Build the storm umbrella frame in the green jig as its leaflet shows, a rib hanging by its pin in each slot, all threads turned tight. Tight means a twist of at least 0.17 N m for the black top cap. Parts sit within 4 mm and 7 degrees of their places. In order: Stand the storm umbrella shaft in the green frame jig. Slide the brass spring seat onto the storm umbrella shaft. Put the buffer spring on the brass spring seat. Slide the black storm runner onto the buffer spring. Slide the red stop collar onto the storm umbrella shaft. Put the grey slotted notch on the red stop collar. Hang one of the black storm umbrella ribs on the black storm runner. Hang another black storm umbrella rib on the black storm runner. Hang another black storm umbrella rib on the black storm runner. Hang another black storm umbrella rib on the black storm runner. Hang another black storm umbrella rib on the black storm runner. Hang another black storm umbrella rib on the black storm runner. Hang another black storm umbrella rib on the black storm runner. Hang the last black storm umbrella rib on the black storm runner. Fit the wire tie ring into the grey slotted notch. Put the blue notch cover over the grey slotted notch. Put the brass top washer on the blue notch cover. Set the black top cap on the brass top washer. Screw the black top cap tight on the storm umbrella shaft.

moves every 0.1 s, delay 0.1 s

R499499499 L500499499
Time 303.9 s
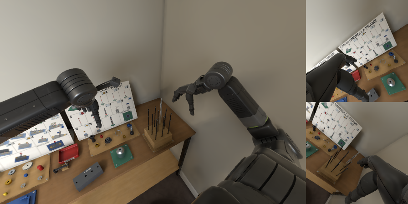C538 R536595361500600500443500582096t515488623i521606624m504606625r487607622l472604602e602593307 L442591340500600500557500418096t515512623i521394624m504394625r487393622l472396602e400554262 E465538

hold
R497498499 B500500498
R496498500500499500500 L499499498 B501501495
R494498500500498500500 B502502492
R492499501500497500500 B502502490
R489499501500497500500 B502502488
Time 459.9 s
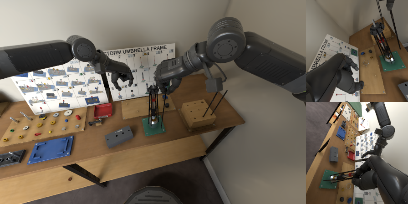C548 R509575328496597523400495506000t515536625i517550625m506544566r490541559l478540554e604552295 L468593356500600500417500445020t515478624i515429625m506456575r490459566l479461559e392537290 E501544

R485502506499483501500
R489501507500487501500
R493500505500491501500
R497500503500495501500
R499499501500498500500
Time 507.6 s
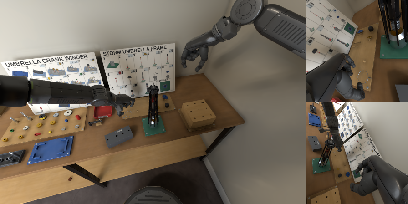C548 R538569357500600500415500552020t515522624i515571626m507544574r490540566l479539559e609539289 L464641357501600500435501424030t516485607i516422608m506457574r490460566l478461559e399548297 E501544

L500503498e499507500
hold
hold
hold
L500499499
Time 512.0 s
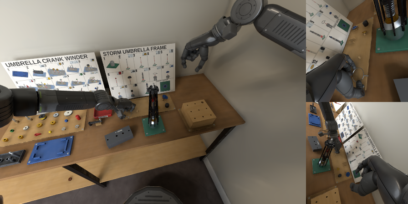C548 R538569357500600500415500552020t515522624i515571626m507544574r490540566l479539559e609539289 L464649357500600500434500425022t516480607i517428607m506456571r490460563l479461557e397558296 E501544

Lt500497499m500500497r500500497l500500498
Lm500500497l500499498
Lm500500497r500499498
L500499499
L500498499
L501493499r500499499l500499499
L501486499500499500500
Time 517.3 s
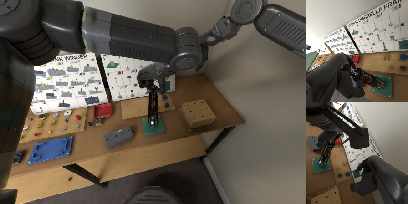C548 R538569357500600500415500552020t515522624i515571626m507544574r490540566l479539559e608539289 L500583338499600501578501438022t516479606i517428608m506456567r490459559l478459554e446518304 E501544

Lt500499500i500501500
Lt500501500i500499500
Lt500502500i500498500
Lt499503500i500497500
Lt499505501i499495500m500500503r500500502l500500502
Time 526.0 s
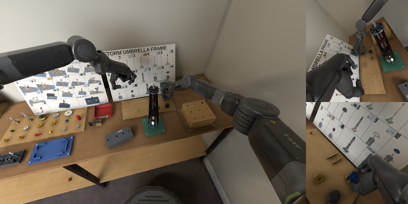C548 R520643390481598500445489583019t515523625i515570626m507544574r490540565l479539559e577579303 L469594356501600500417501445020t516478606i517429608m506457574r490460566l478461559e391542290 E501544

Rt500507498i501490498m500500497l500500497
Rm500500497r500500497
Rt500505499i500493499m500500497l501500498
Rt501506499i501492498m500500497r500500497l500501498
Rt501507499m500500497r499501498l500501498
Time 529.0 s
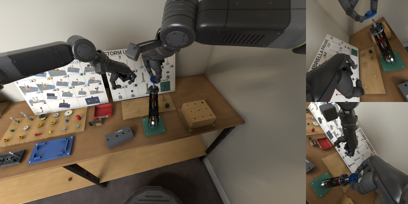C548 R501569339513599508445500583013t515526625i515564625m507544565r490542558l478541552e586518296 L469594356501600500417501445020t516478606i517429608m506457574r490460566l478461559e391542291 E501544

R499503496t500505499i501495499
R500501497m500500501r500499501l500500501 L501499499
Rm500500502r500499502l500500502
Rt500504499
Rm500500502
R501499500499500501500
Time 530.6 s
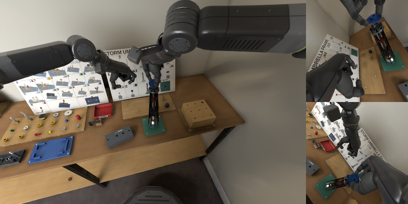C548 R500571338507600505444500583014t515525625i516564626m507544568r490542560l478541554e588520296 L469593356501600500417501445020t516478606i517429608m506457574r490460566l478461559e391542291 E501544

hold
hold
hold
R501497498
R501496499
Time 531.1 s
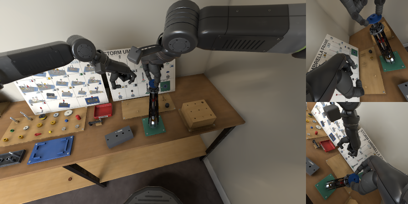C548 R500571338507600505444500583014t515525625i516564626m507544568r490542560l478541554e588520296 L469593356501600500417501445020t516478606i517429608m506457574r490460566l478461559e391542291 E501544

R501494499
R500495499
R500496499
hold
hold
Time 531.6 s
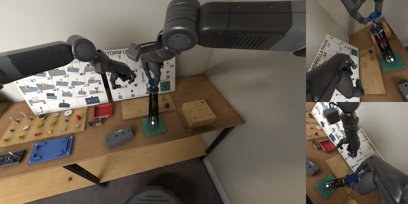C548 R500570338507600505444500583014t515525625i516564626m507544568r490542560l478541554e588519296 L469593356501600500417501445020t516478606i517429608m506457574r490460566l478461559e391542291 E501544

hold
R501499499501501501500
R502499499501501503500
R502500499501500504500
R502502499501500504500 L501499499
R502504500501500503500
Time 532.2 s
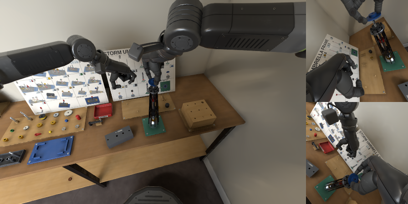C548 R500570338503600506445497583014t515525625i516564626m507544568r490542560l478541554e590521295 L469593356501600500417501445020t516478606i517429608m506457574r490460566l478461559e391542291 E501544

R501505500
R501505499500500501500
R500505498t501505499r500500501l501499501
R501505499
R501505499
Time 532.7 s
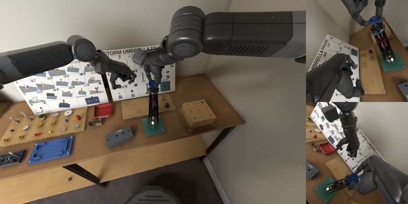C548 R500573339501600506445495583014t515526624i516564626m507544568r490541561l479540555e591523296 L469594356501600500417501445020t516478606i517429608m506457574r490460566l478461559e391542291 E501544

R501506499
R501498499
hold
hold
hold
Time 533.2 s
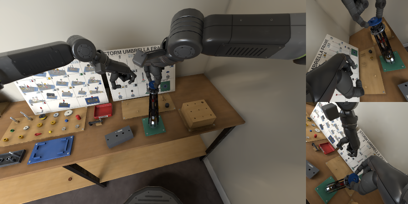C548 R500573339501600506445495583014t515526624i516565626m507544568r490541561l479540555e591523296 L469594356501600500417501445020t516478606i517429608m506457574r490460566l478461559e391542291 E501544

hold
hold
hold
R500497499
R500496499
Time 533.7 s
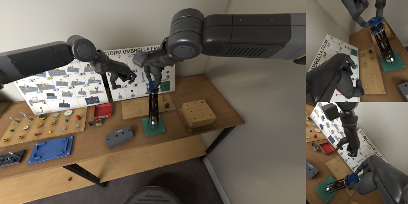C548 R500573339501600506445495583014t515526624i516565626m507544568r490541561l479540555e591523296 L469594356501600500417501445020t516478606i517429608m506457574r490460566l478461559e391542291 E501544

R500494499
R501494498
hold
hold
hold
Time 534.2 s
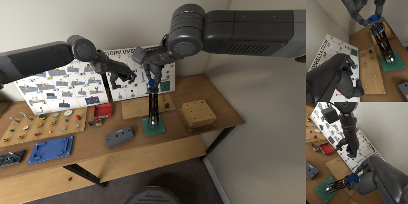C548 R500571338501600506445495583014t515526624i516565626m507544568r490541561l479540555e591522296 L469594356501600500417501445020t516478606i517429608m506457574r490460566l478461559e391542291 E501544

hold
R500500499499500499500
R500500499499500498500
R499501499498500497500
R499502499498500497500
R499504499499500498500
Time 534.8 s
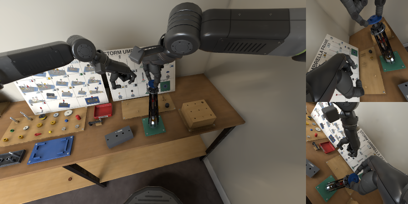C548 R500572338504600504445499583014t515526624i516565626m507544568r490541561l479540555e589522296 L469594356501600500417501445020t516478606i517429608m506457574r490460566l478461559e391542291 E501544

R500505499
R501505499
R501505499
R501505499
R501497499
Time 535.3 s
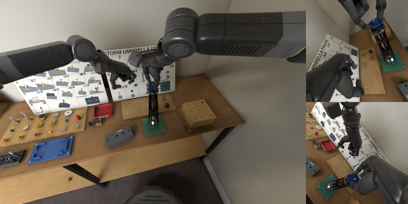C548 R500575339505600504445500583014t515526624i516565626m507544568r490541561l479540555e588523297 L469593356501600500417501445020t516478606i517429608m506457574r490460566l478461559e391542291 E501544

hold
hold
hold
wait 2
R501497499
R501495498
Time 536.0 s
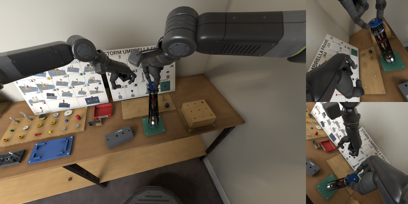C548 R500574338505600504445500583014t515526624i516565626m507544568r490541561l479540555e588522297 L469594356501600500417501445020t516478606i517429608m506457574r490460566l478461559e391542291 E501544

R501494498
R501495499
R501496499
hold
hold
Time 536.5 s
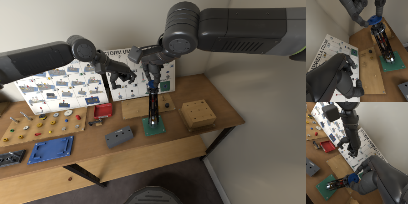C548 R500572338505600504445500583014t515526624i516565626m507544568r490541561l479540555e588522296 L469594356501600500417501445020t516478606i517429608m506457574r490460566l478461559e391542291 E501544

R500499499
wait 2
R500500499500500499500
R500501499499500498500
R499501499499500497500
R500502499499500498500
R500503499
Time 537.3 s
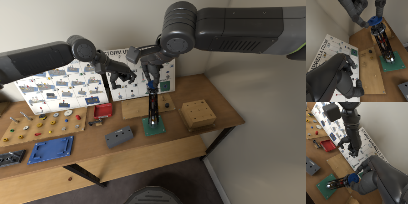C548 R499572338508600503445502583014t515526624i516565626m507544568r490541561l479540555e586521297 L469594356501600500417501445020t516478606i517429608m506457574r490460566l478461559e391542291 E501544

R501504499
R501504499
R501504498
R501504499
R501504499
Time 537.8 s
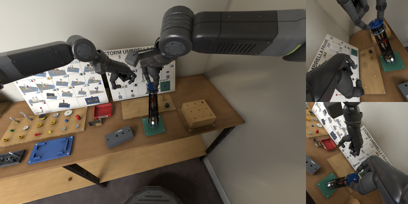C548 R499575338508600502445503583014t515526624i516565626m507544568r490541561l479540555e586523298 L469594356501600500417501445020t516478606i517429608m506457574r490460566l478461559e391542291 E501544

R501503499
Rt500502500i500497500
Rt499500500i500499500
Rt500499500i500501500
Rt500498500i500502500
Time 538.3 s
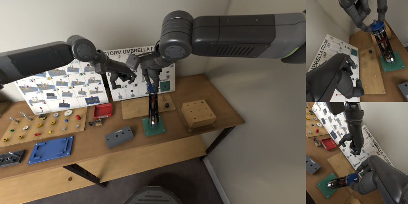C548 R499576338508600502445503583014t515525625i515565626m507544568r490541561l479540555e587523298 L469594356501600500417501445020t516478606i517429608m506457574r490460566l478461559e391542291 E501544

Rt500498500i500503500
Rt500497500i500503500
Rt500492500i500509500m500500502r500500502l500500502
Rt501490500i500511500m500499504l500499502
Rt500492500m500499505l500499503
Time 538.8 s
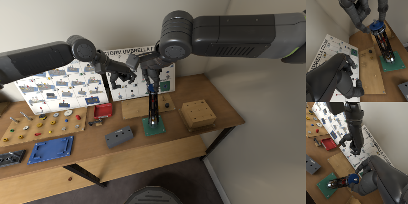C548 R499576338508600502445503583023t515519625i516572626m507544569r490541562l479540556e587523298 L469594356501600500417501445020t516478606i517429608m506457574r490460566l478461559e391542291 E501544

Rt500496500r500500502l500500502
Rt499500500m499500503l500500502
Rt500501500r500500502
hold
Rr500499501
hold
Rr500499501
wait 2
R500495499
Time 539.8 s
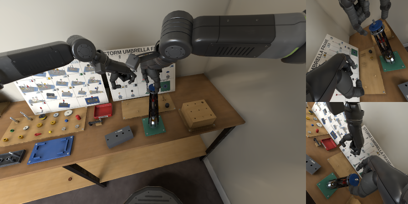C548 R499576338508600502445503583031t515515625i516579626m506543574r490540566l478539559e587523298 L469594356501600500417501445020t516478606i517429608m506457574r490460566l478461559e391542291 E501544

R500491499
R501485499
R501482499
R501482499
R501487498
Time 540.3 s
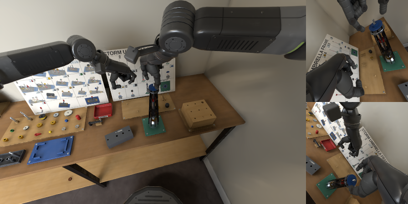C548 R499570338508600502445502583031t515515625i516579626m506543574r490540566l478539559e586521297 L469594356501600500417501445020t516478606i517429608m506457574r490460566l478461559e391542291 E501544

R501493499
hold
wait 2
Rt500499500i499501500
Rt500494501i499508501
Rt500484501i499518500
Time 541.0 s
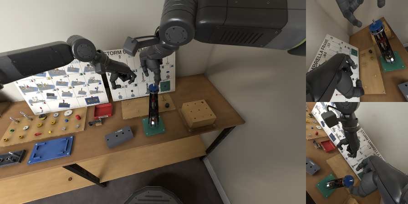C548 R499568338508600502445503583032t515514625i515579626m506543574r490540566l478539559e586520297 L469594356501600500417501445020t516478606i517429608m506457574r490460566l478461559e391542291 E501544

Rt500477499i500523498
Rt500479498i501518497
hold
hold
hold
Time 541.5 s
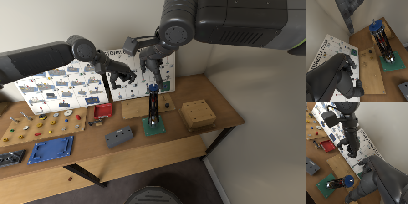C548 R499568338508600502445503583071t515488623i515605624m506543574r490540566l478539559e586520297 L469594356501600500417501445020t516478606i517429608m506457574r490460566l478461559e391542291 E501544

hold
R504504500t500505501i499495501e503500499
R509510502499499501500t500511501i499489501
R516520505499497502500t500515501i500489501
R522529507498495503500t500513497i500488495
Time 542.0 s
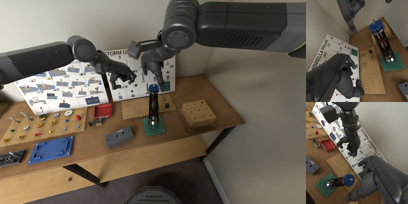C548 R502572340507600502443503582056t515498624i515595625m506543574r490540566l478539559e590523297 L469594356501600500417501445020t516478606i517429608m506457574r490460566l478461559e391542291 E501544

R529538509498494504500t500511491i500488488
R532543511497494505500t501513483i501487483e532532493
R534546512497494505500i502489487
R531545512498493505500t501511490i502489493
R526545514498493505500t500506498i500501500
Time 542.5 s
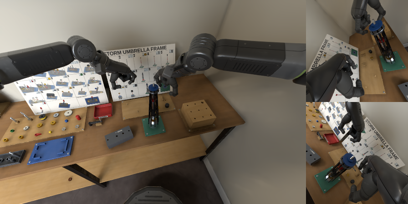C548 R518596346499600497434501575025t516518607i517574608m506543574r490540566l478539559e603539294 L469594356501600500417501445020t516478606i517429608m506457574r490460566l478461559e391542291 E501544

R518546517498494505500t500504499i500498499m500500498r500500499l500500499
R506546521497494505500i500498500m501500500r499500500l500500501
R496545524497493504500t500503499i500494499e486530512
R488545527498493505500m500500501r500500501e477531516
R485546528498494505500
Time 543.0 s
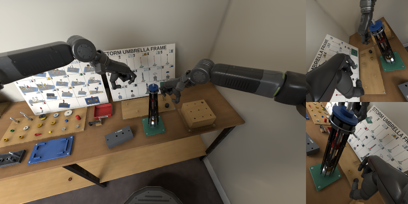C548 R518617356492599492426500567020t516522606i517571607m507543574r490540566l478539560e601555297 L469594356500600500417500445020t516478606i517429608m506457574r490460566l478461559e391542290 E501544

R483545528498494505500t500502500i500499500
R484544526498494504500t500499500
R486539521499495504500t500501499i500497499m500500498r500500498l501500498
R488533516499496503500t500499500i500499500m500501500r500500499l501500500
R492523509t500502500i500498500m500500499r500500499l501500499
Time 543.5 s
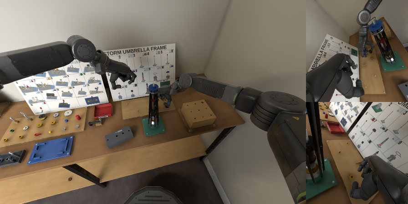C548 R511638368486598486420497560017t516523606i517568607m506544573r490540565l479539559e585574302 L469594356501600500417501445020t516478606i517429608m506457574r490460566l478461559e391542290 E501544

R496513504500499501500t501501501i500501501m500500501r500500501l500500501
R499505501
hold
hold
hold
Rt500499501i500501502
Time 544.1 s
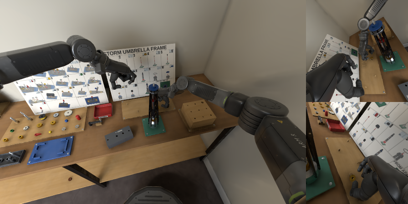C548 R509642369485598486420496560018t517524607i517570609m506543574r490540566l479539560e581577302 L469594356501600500417501445020t516478606i517429608m506457574r490460566l478461559e391542290 E501544

Rt500494508i498508510
Rt501484516i497522517
Rt498474516i498529513
Rt499472509i500523506
Rt498479501
Ri501503500
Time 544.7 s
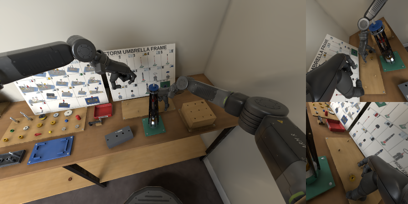C548 R509642369485598486420496560065t516492624i515602625m506543574r490540566l479539560e581577302 L469594356501600500417501445020t516478606i517429608m506457574r490460566l478461559e391542290 E501544

Ri500504499
hold
Ri500503499
R500497499501500499500t499504501i500494501
R500495498503500499500t499510501i500488501
R500491497505500498500t500512501e508488501
R500487496508500497500t500512500i500489500e511483501
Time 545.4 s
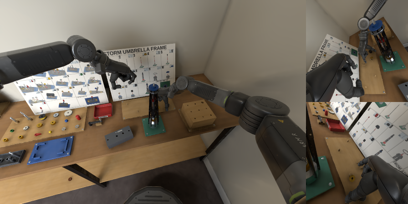C548 R509641369487599490420495559056t515497625i515593625m506543574r490540566l479539560e583575302 L469594356501600500417501445020t516478606i517429608m506457574r490460566l478461559e391542290 E501544

R500486496509501495500t500511500i500488500e511481501
R499488495509501496500t500512500i500487500e509484500
R500494495507500497500t500513500i500488500
R499497497505500499500t500511500i500488500
R500501498502500499500t500510500i500490500
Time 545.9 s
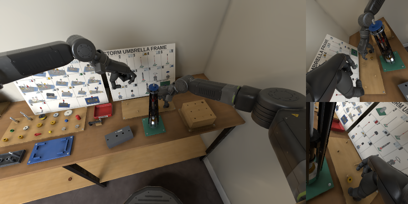C548 R509637368493600502420493559032t515513625i515578625m506543574r490540566l479539560e587568302 L469593356501600500417501445020t516478606i517429608m506457574r490460566l478461559e391542290 E501544

Rt500509500i500495500
Rt500499500i500498500
Rt500504499i500492499m500500498r500500498l500500498
Rt500503500i500498500m500500501r499500500l501500500
Rt500502500m500500501r500500501l501500500
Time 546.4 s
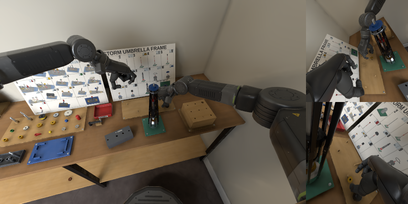C548 R509637368493600503420492559019t515521624i515567625m506543573r490540565l479539559e587568302 L469594356501600500417501445020t516478606i517429608m506457574r490460566l478461559e391542290 E501544

Rt500496501i500508501r500500501l500500501
Rt500485502i499516502
Rt500474501i499529500
Rt500472498i500529498
Rt501480497i501519497
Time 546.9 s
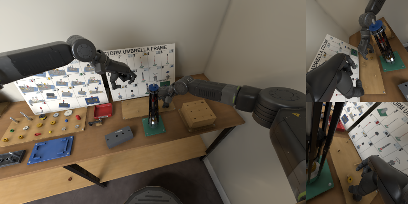C548 R509637368493600503420492559048t515504626i514591627m506543574r490540566l479539560e587568302 L469594356501600500417501445020t516478606i517429608m506457574r490460566l478461559e391542290 E501544

Rt500488497i501510497
Ri500504499
hold
hold
hold
R501500500498500501500t500503501i500492502
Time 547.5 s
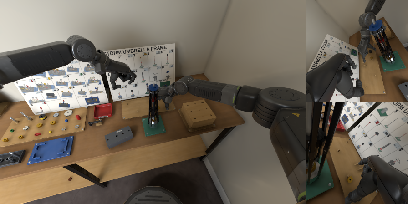C548 R509637368493600503420492559072t515488623i515606624m506543574r490540566l479539560e587568302 L469594356501600500417501445020t516478606i517429608m506457574r490460566l478461559e391542290 E501544

R501501501496500501500t500508502i500489502
R501503503494500501500t500511501i500486501
R501504504491500501500t500512501i500488495
R500507504490500502500t500510498i500489490
R500508503492500502500t500509493i501489483
